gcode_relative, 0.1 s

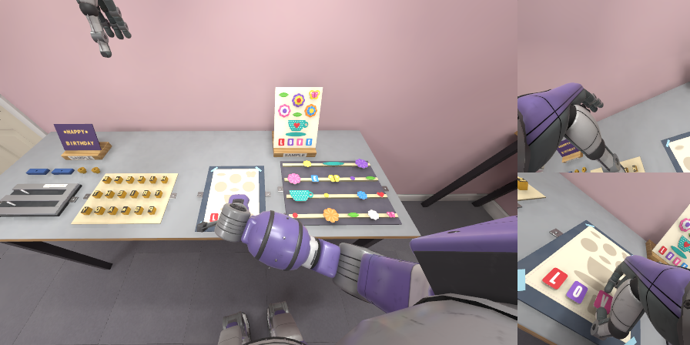R 359 7 17, 0 0 -100, 98 -19 0, 17, tips 17 24 107, 17 67 108, 6 44 66, -10 42 59. L 552 182 492, 0 0 -100, -100 0 0, 96, tips 15 12 123, 21 -106 124, 4 -106 125, -13 -107 122. Base. Head -11 52. Camera 86 -15 596, 61 -12 -78, -20 -98 0

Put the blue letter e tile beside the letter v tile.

T1 G91 G1 X-0.1 Y0.3 Z-7.2 A-0.1 B0.0 C1.5 S12.8
